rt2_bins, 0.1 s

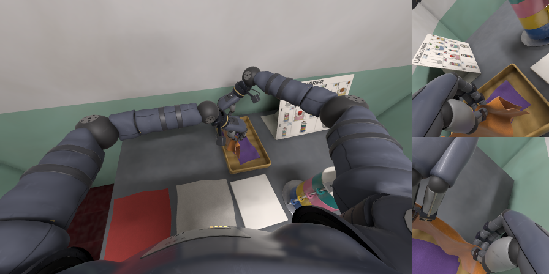R 584 -184 149, 0 -10 -100, -4 99 -10, 0, tips 16 41 123, 21 55 125, 4 55 125, -12 50 122, -28 52 109. L 442 -192 163, 7 -12 -99, -4 99 -12, 0, tips 15 -46 122, 21 -58 125, 4 -57 124, -12 -55 122, -28 -57 109. Base. Head -9 54. Camera 122 -11 657, 58 -9 -81, -15 -99 0

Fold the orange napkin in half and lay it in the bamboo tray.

0 128 128 125 128 128 128 255 128 128 128 128 128 128 128 128 128 128 128 128 128 128 128 128 128 124 128 128 128 255 128 128 128 128 128 128 128 128 128 128 128 128 128 128 128 128 128 128 128 128
